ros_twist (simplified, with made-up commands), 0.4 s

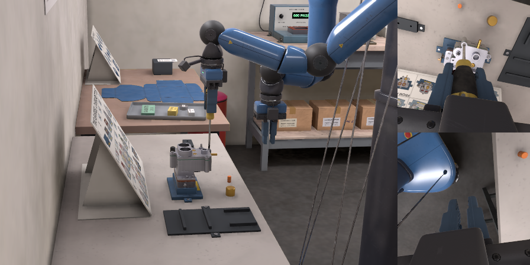R 333 -98 132, 0 -1 -100, 94 -33 0, 14. L 543 -107 258, 0 0 -100, 27 96 0, 30. Base. Camera 1401 1511 746, -43 -85 -30, -89 45 2

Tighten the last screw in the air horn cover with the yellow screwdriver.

right_twist: {linear: {x: 0.000, y: 0.000, z: 0.000}, angular: {x: 0.00, y: 0.00, z: 0.00}}
right_gripper: {position: 0.014}
left_twist: {linear: {x: 0.001, y: 0.000, z: 0.011}, angular: {x: 0.00, y: 0.00, z: 1.14}}
left_gripper: {position: 0.000}
cmd_vel: {linear: {x: 0.000, y: 0.000}, angular: {z: 0.000}}
